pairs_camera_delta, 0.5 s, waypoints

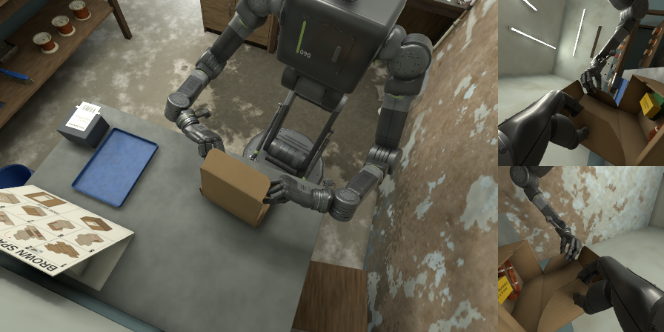R -104 1 783, 17 98 14, 76 -4 -65, 13, tips 14 34 124, 23 63 125, 6 61 124, -10 41 61, -21 40 55. L 41 88 750, -85 37 37, 50 78 37, 14, tips 13 -33 124, 24 -61 125, 6 -62 124, -10 -41 61, -22 -40 55. Base. Camera 900, 4 -41 -91

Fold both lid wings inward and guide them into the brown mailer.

R: position x=+4 y=-17 z=+24 rotation rx=-10.0 ry=-9.5 rz=+0.0 grip=-8 thumb thumb_x=+1 thumb_y=+5 thumb_z=-1 index index_x=+0 index_y=-4 index_z=-1 middle middle_x=+0 middle_y=-2 middle_z=+0 ring ring_x=+0 ring_y=+0 ring_z=+0 little little_x=+0 little_y=+0 little_z=+0 | L: position x=+14 y=-12 z=+22 rotation rx=-12.7 ry=-4.6 rz=+2.2 grip=-14 thumb thumb_x=+2 thumb_y=-6 thumb_z=-1 index index_x=+0 index_y=+4 index_z=-1 middle middle_x=+0 middle_y=+2 middle_z=+0 ring ring_x=+0 ring_y=+0 ring_z=+0 little little_x=+0 little_y=+0 little_z=+0 | base forward=+0 left=+0 turn_left=+0.0
